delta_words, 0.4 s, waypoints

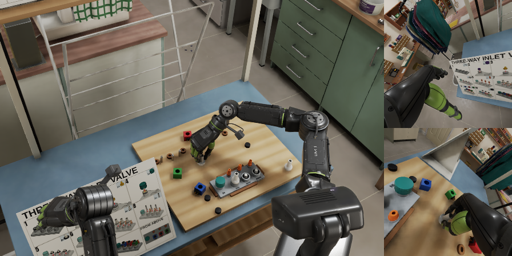R 80 1238 999, -3 100 -3, -87 -4 -49, 5, tips 15 33 124, 16 62 125, 6 44 74, -10 40 66, -22 39 59. L -259 916 521, 0 100 0, 91 0 -42, 96, tips 15 12 123, 21 -106 124, 4 -106 125, -13 -107 122, -28 -104 102. Base. Camera 1287, 3 73 68, 100 -3 0

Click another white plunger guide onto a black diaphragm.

R right 0 cw 1 close 5t500507498i501492497m500500498r500501498l501500498 L right 0 tipaway 0 B500500500
